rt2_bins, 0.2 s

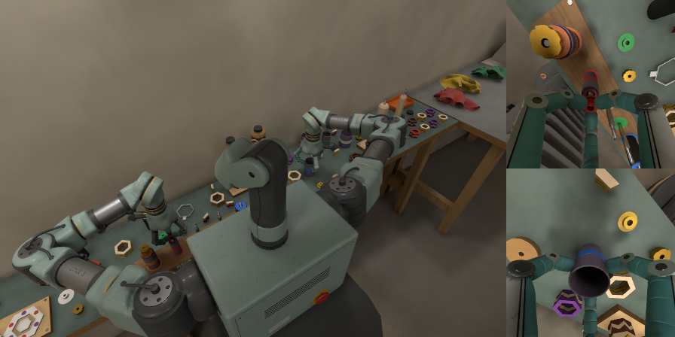R 449 -480 53, 0 0 -100, -16 99 0, 44, tips 0 -31 135, 26 14 132, -25 14 132. L 393 159 121, 0 0 -100, 100 -1 0, 12, tips 0 15 132, 12 -7 132, -13 -6 132. Base. Camera -230 152 924, 64 -33 -69, -52 -85 -7

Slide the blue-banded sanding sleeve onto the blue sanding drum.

0 128 128 142 128 128 128 203 128 128 128 128 128 128 128 128 128 128 128 119 128 128 128 255 128 128 128 128 128 128 128 128 128 128 128 128
